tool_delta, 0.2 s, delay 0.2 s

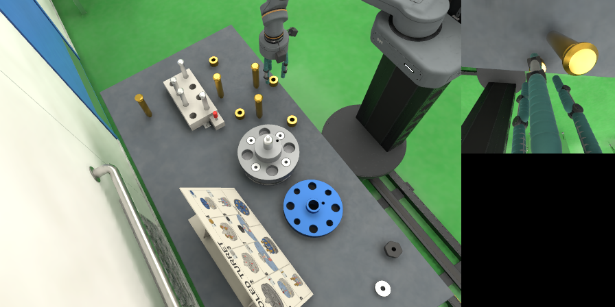R 50 1064 828, 0 100 0, -98 0 18, 58. Base. Camera 1122, -10 90 42, 99 11 0

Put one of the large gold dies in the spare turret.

R501500513500500500491
